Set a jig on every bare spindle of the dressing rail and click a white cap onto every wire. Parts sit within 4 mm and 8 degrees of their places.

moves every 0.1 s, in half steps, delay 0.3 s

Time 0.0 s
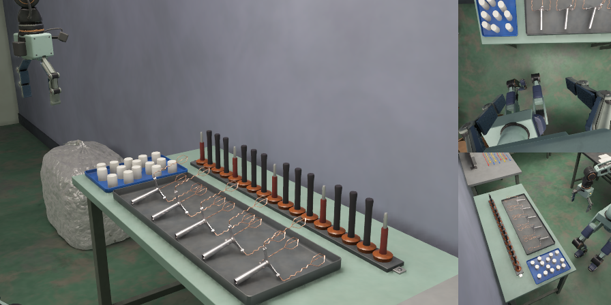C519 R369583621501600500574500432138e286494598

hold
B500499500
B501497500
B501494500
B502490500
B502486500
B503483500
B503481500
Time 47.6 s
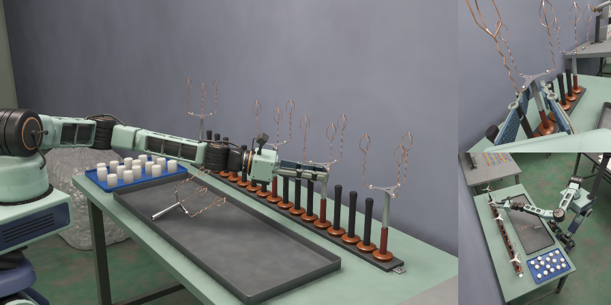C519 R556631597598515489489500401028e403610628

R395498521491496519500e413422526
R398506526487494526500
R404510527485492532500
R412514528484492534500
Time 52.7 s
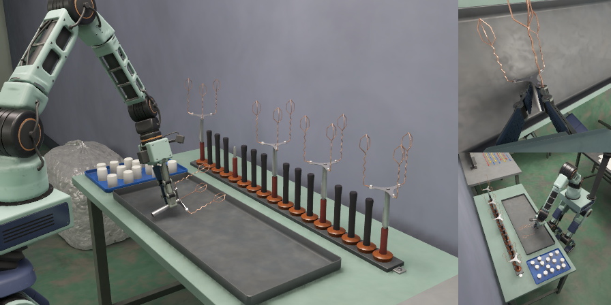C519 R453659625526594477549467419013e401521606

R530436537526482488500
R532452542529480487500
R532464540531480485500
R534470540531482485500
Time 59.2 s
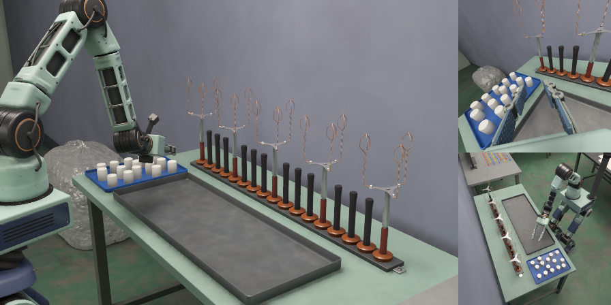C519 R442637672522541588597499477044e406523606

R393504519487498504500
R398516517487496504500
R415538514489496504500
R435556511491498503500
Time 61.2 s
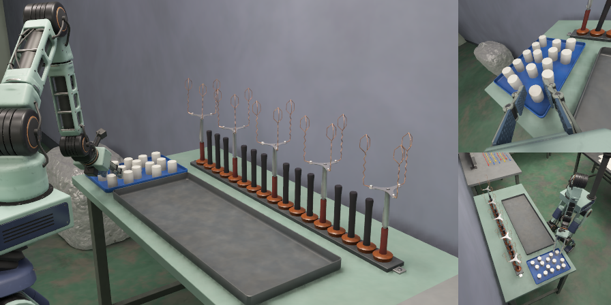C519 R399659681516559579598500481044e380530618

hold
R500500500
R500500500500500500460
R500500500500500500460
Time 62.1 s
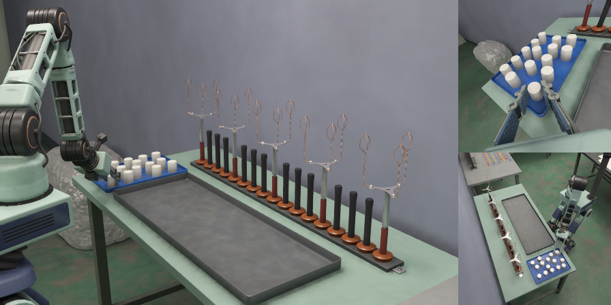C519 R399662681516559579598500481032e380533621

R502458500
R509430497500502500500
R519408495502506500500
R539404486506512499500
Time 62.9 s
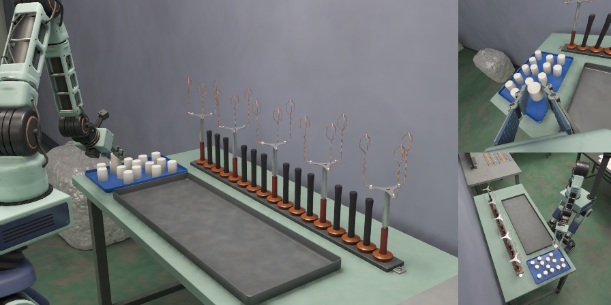C519 R405640679521557579597500474032e380517606

R584434473511526496500
R584438471511526496500
R588440470513528496500
R590442470513528496500
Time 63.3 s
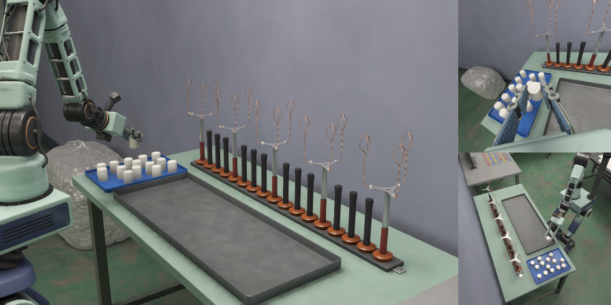C519 R422624673537550578590500457032e382507593

R588442472513528496500
R588444470511528496500
R590444468511528496500
R591446467511528498500
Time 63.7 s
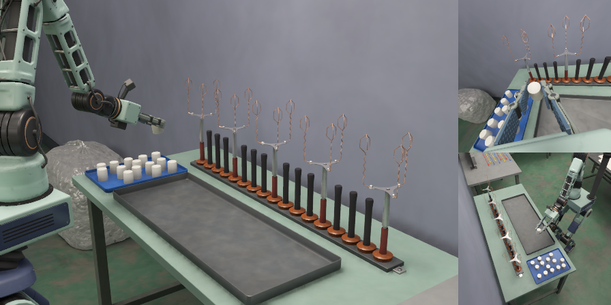C519 R442610666554542573580503440032e383502584

R591450465511528498500
R591452463511526498500
R590454460509524497500
R590456456506524499500
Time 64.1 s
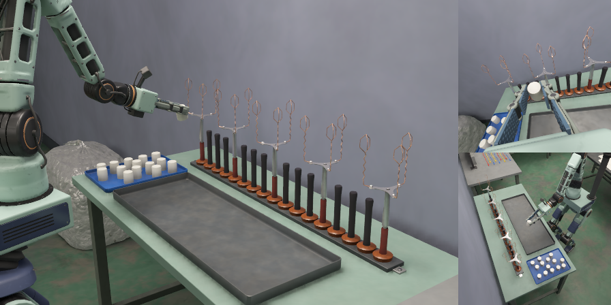C519 R462598658569535563565507424032e384500578

R591458454506522499500
R591462452504520501500e507500497
R592466448504520501500
R590468448502518500500
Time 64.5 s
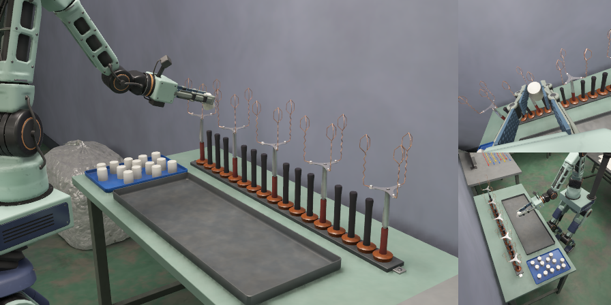C519 R482588649580531551550512414032e386499574

R590470444502518502500
R588472444502516502500
R589474442500516502500
R589478440497514504500
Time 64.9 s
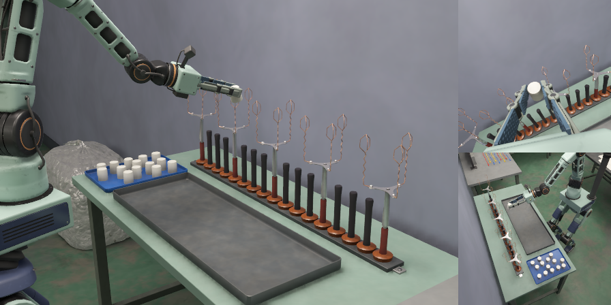C519 R502580637586530540538514408032e389499573

R587482438497512506500
R588484436497512506500
R586486435497510506500
R584488433497508506500
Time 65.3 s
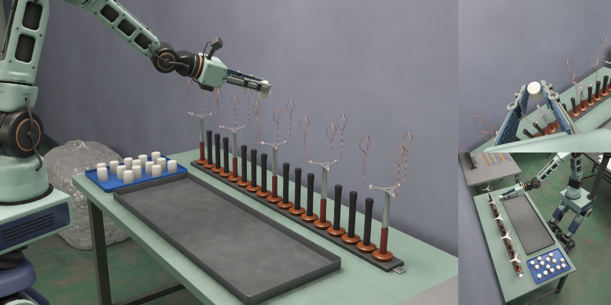C519 R522575624589533530527514405032e394500573

R585490431497508508500
R585492431495508507500
R583496429493506507500
R583496429495504507500
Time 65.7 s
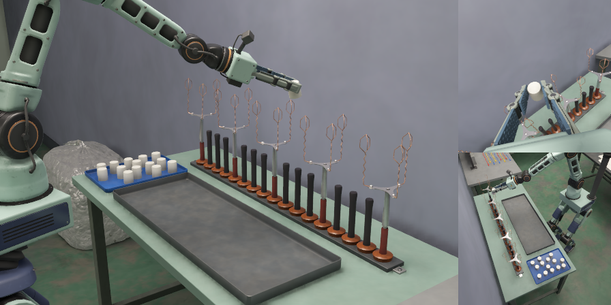C519 R541572609589538523519513403032e403502573

R583496427494504509500
R581496428494504509500
R581498430493506507500
R583500431493506507500
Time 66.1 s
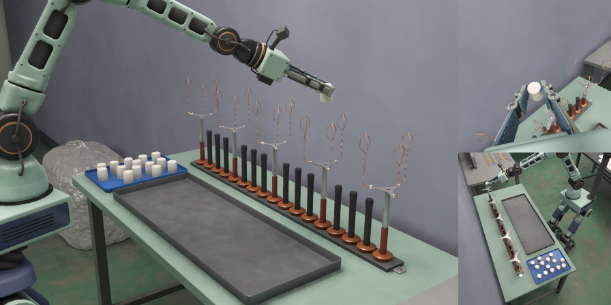C519 R559571593588545517514509401032e417506567

R583502431495504507500
R583504427495504507500
R583506429495506507500
R578514436495506505500
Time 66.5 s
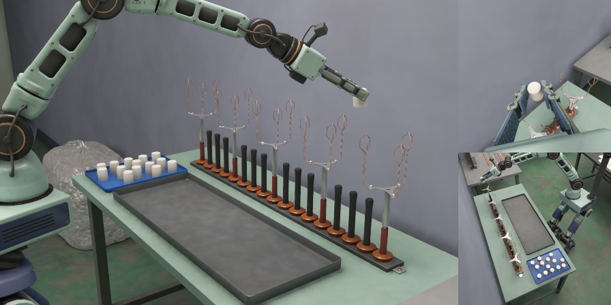C519 R577571577584552511510505401032e431514559

R571520441493504503500
R547522461496502501500
R521520485498502500500
R504508499
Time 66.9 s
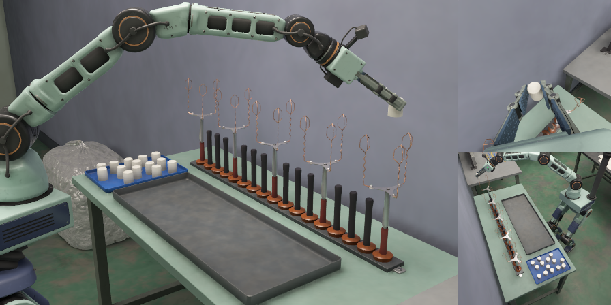C519 R594574562581558505506501400032e448530553

hold
hold
hold
R500500500
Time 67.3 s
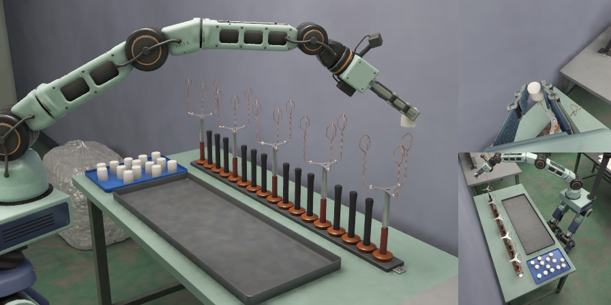C519 R599577558581559504505500400032e455540552

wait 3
R504514501500500502500
R506528499
R506540499
R502542500502500500500
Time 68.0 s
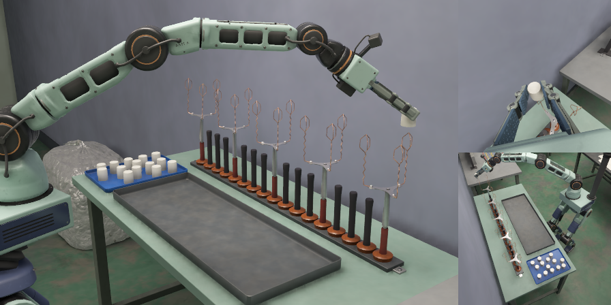C519 R599577558581559504505500400032e455540552

R502544500
R502542500
R500536500
R498528500
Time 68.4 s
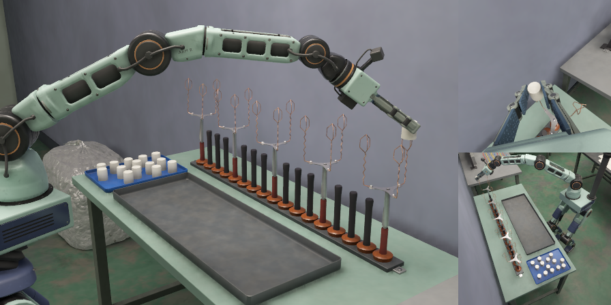C519 R600586558580560504505500400032e456542552

R498528500
R498536500
R496536497
R495532495
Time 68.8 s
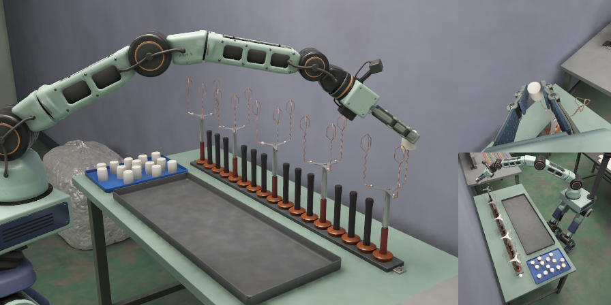C519 R600591558581558504505501400032e456543551

R497518495
R497502495
R496492497
R498486498
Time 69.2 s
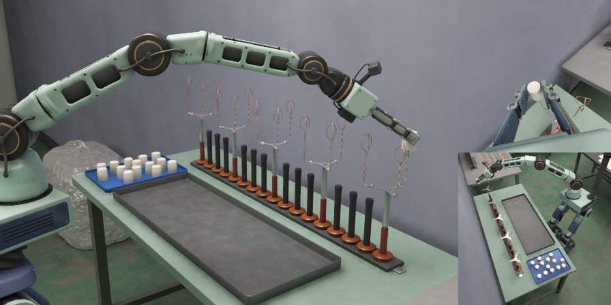C519 R600592559582557504505501400032e456543552

R500486500
R500492500
hold
hold
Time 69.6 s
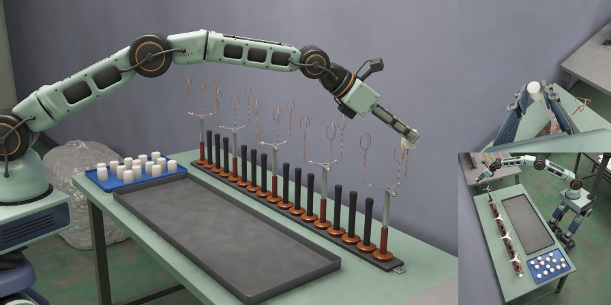C519 R600590558580560504505501400032e456543551

hold
R498506500
R496512499498500498514
hold
R498502500500500500500
R500502500
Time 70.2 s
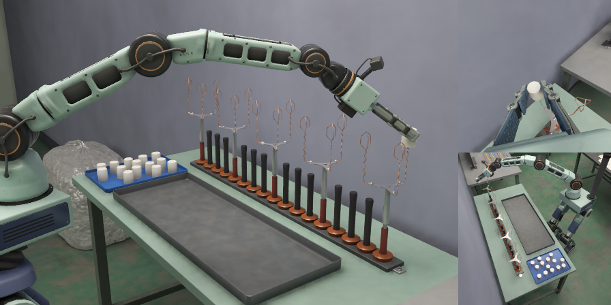C519 R600590558580560504505500400032e456543551

hold
hold
hold
R486486500
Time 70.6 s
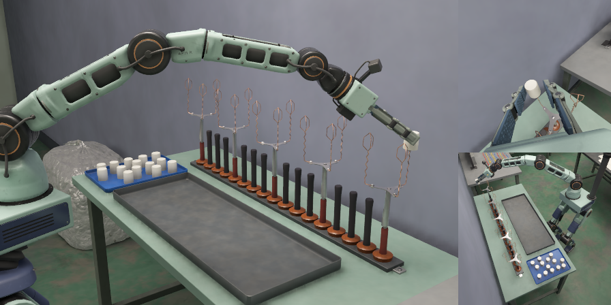C519 R600591558581559504505500400046e456542552

R469470501
R443454511500498500500
R423452524500496498500
R412460542500492498500
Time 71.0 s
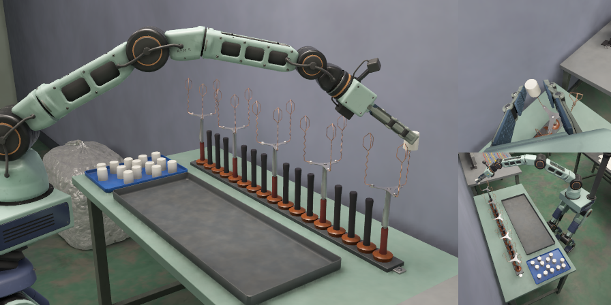C519 R598590558581559504505500400046e455540552

R411478558500490498500
R413492569501490496500
R415498571499490496500
R415502573500488498500
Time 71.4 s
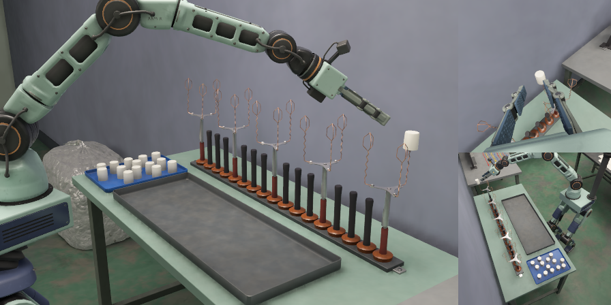C519 R581580565582557507509500400046e441522552

R419506574500488498500
R418508576501488496500
R418508578501486496500
R421510574499486496500
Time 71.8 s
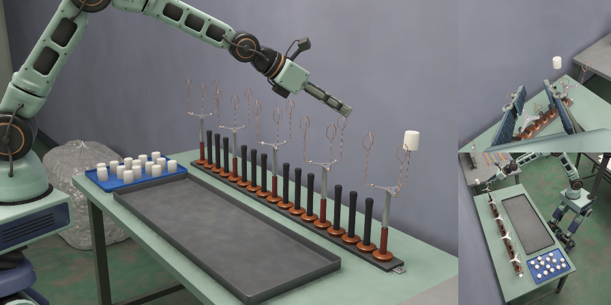C519 R562580581583554514517500401046e426509556

R421514574499486496500
R416516575500486498500
R417516571500486498500
R417518569500484498500
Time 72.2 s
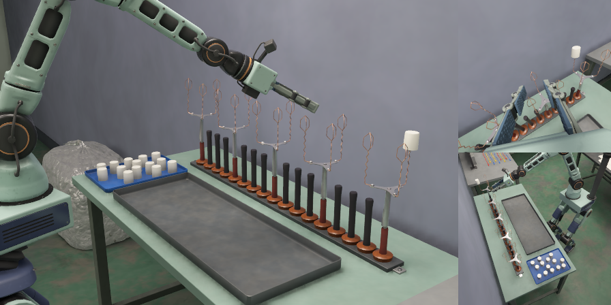C519 R544582598583551523527499404046e414504561

R418522567498484500500
R416524567498484500500
R414526567498482500500
R414528563498482502500
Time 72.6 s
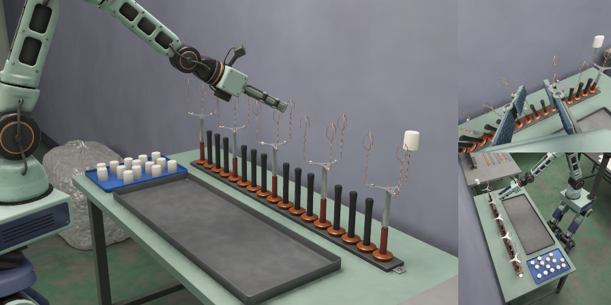C519 R526586613581549532538498407046e405500564

R413528562500482502500
R413530562500482502500
R413532562498480502500
R411534560498480502500
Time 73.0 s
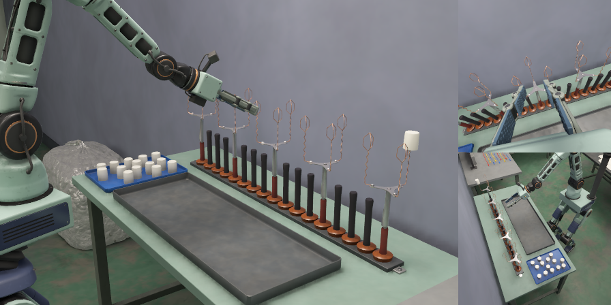C519 R507592628577549541549497413046e398499566

R411534558497478504500
R411536558497478504500
R412538556497480504500
R410538556495478503500
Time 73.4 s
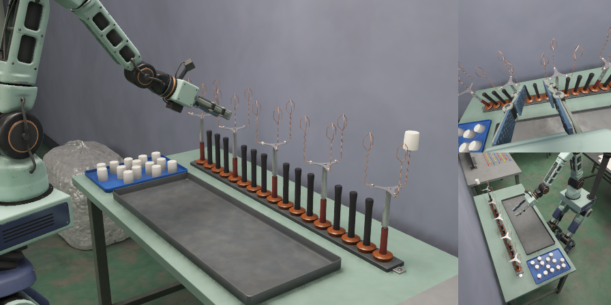C519 R488599642569551551561496421046e395498567

R410538554495478505500
R412538552497478506500
R412540552497478504500
R410542554497478504500
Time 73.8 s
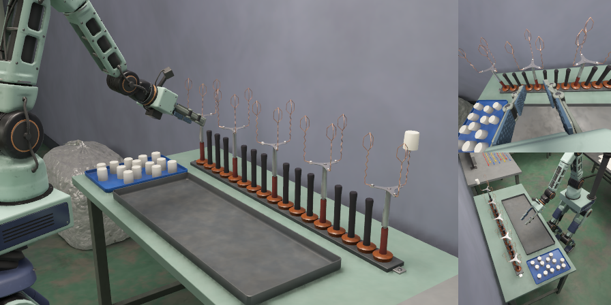C519 R468607654559554560573496432046e394499571

R410544552497478506500
R410544552495478505500
R413546550495478503500
R415548549497478504500
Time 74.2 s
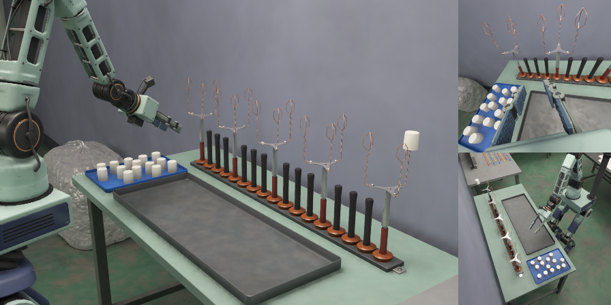C519 R449616666547557567583497445046e394501578

R414552551497478506500
R417554549497480506500
R419560545497480504500
R431566539497482504500
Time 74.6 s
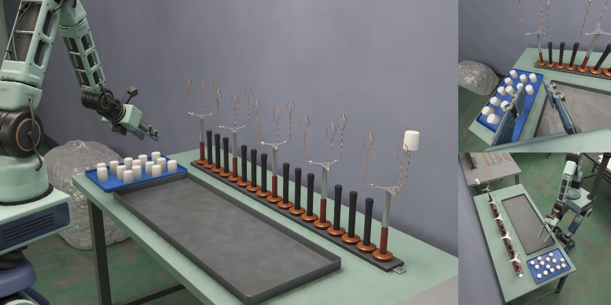C519 R430627678534560572591498459046e394506588

R444570531497486504500
R467558517
R489540506
R500518500500498500500
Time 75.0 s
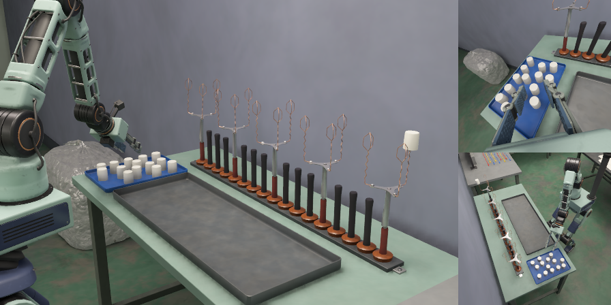C519 R413641688522563575596499472046e395514600

hold
R500500498
hold
hold
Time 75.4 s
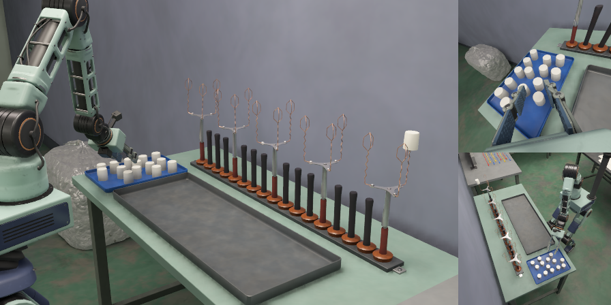C519 R411648689520563575597500474046e396521608

R500512500
R500526498
R500538498
R500542498502500502500
R500538500
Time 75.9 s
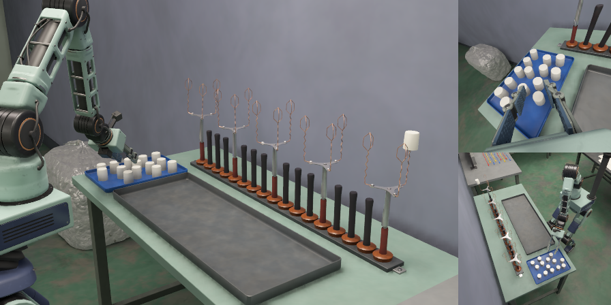C519 R411649689520563575597500474046e397522608

R500530500
R500522500
R500518498
R500510500
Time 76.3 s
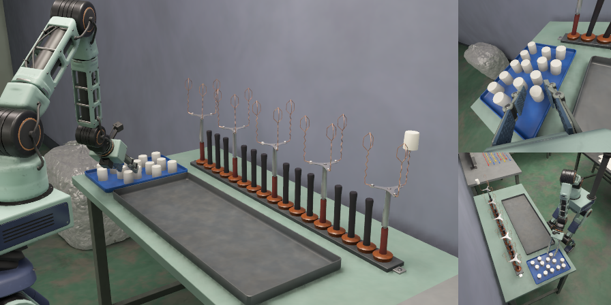C519 R411658689519563575597501474046e400529614

hold
R500500500
R500500500500500500460
R500500500500500500460
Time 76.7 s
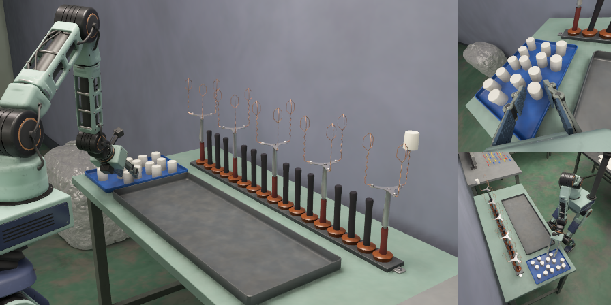C519 R411662689519563575597501474046e400532616

R500500500500500500460
R500498500500500500466
hold
R500500500
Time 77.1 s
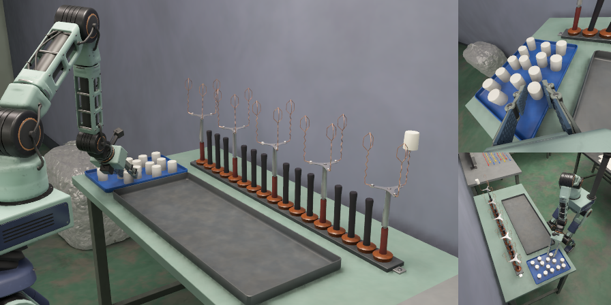C519 R411662689519563575597501474033e400532616

hold
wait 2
R500480500
R502458498
R509430493498502500500
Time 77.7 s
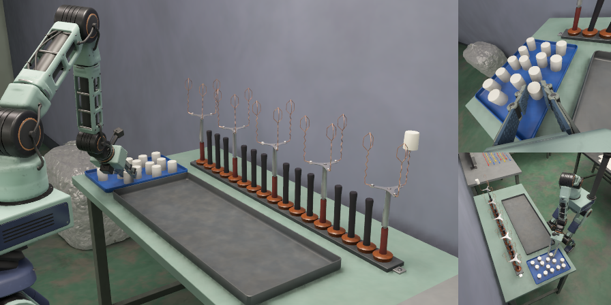C519 R411661689519563575597501474032e400532616

R518410489496504501500
R539410472491508503500
R560422459489512504500
R573434451489514504500
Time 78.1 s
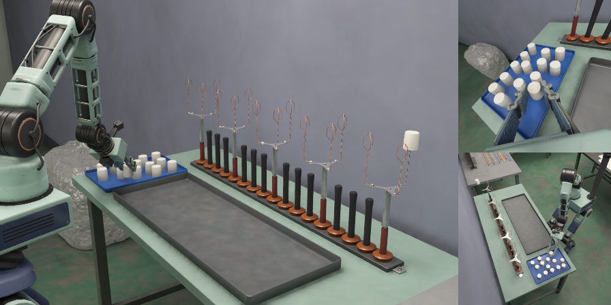C519 R411653688520563575597501474032e399525610

R578442448487516504500
R580450446485518506500
R582454445485518506500
R585456441485516506500
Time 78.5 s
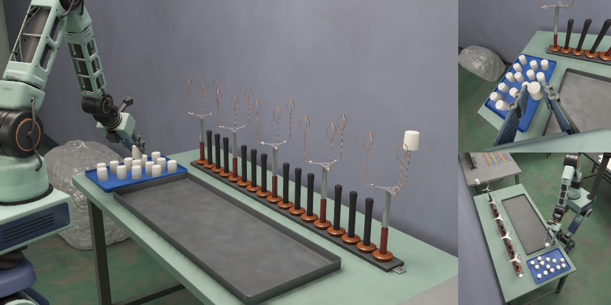C519 R423635680524569568594501466032e397509592

R585458441485516506500
R587460442485518506500
R587462442485518506500
R587462440487518506500
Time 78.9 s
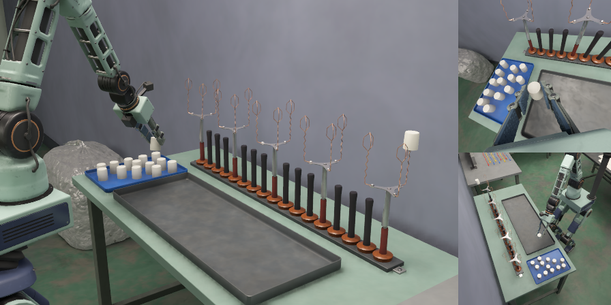C519 R441624667528577557589501454032e397502578

R587464440487518504500
R585466439488518502500
R585466439488518502500
R586466437489516502500
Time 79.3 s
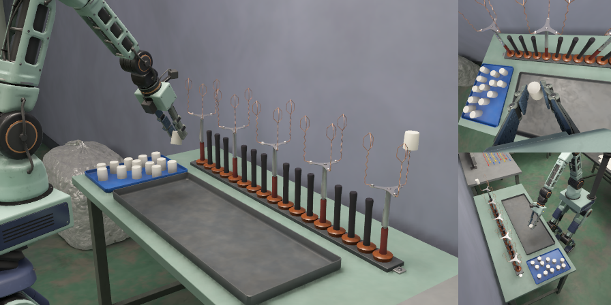C519 R460615653531584544582500443032e398500569

R586468435492516501500
R584468435494518501500
R582468437494518499500
R584468435494518497500
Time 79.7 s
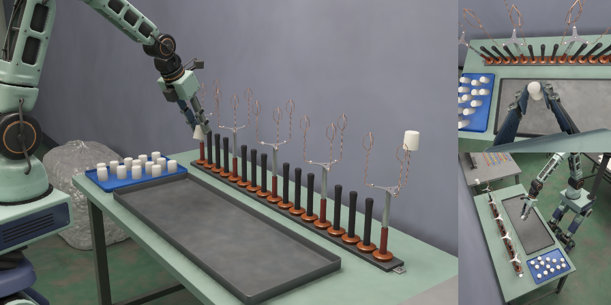C519 R478607639534588532574496433032e400499567

R584468433494516497500
R585468431497516495500
R582472433499516496500
R580472432501516494500
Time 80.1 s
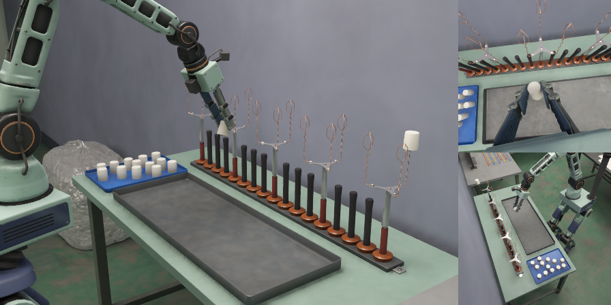C519 R497600625537590524564493424032e404500566

R583470431501516492500
R581470430501516492500
R581472430504516490500
R581474428504516490500
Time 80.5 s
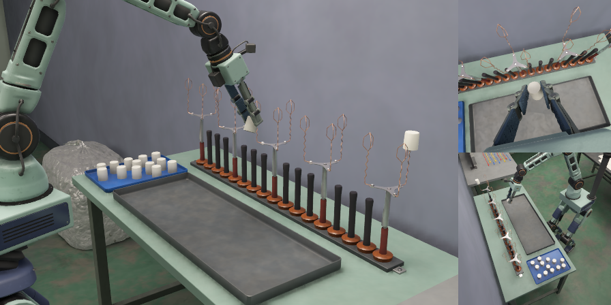C519 R515594609542589518555491417032e409502564

R581472426504516488500
R581474426506516487500
R579474426506514487500
R579474426506514487500
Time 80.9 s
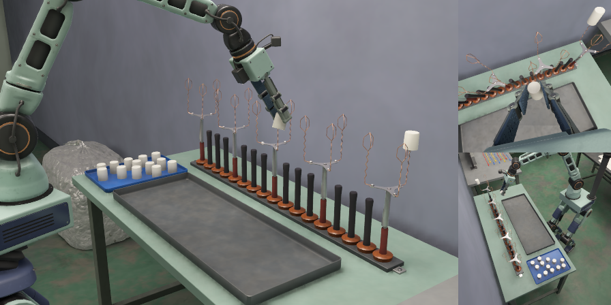C519 R532587593549586514543490411032e416505562

R577476428508516487500
R579476426509516485500
R580476424509514485500
R580478424507514485500
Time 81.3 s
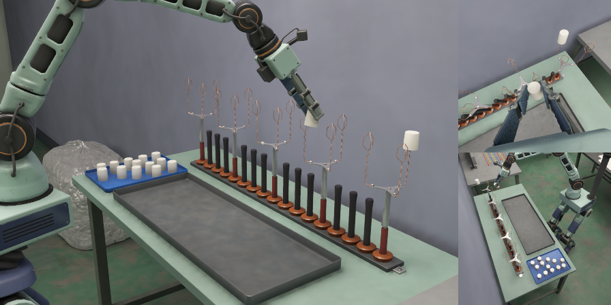C519 R550581577558581512532490406032e424508558

R580480424507516485500
R582482424509516485500
R579486426509516485500
R577494426507514485500
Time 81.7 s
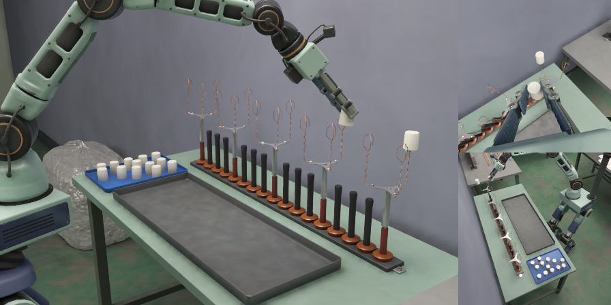C519 R567576560567574509521494402032e433514553

R569504437506512487500
R546514457506508491500
R519520483503504494500
R505512497
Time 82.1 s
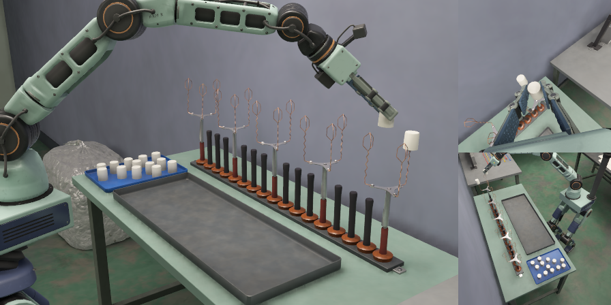C519 R584573543575566505509498400032e445525547

hold
hold
hold
hold
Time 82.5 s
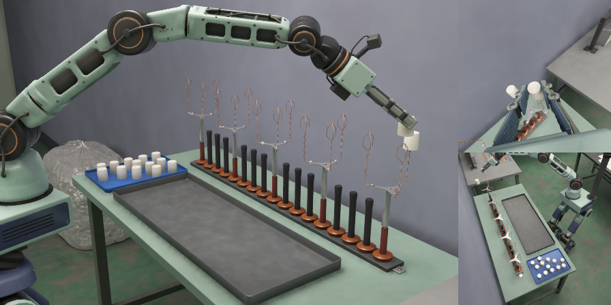C519 R591576537578563504505500400032e449531544

R496514499
R492528499500502502500
R492538497
R494544497
R493546495
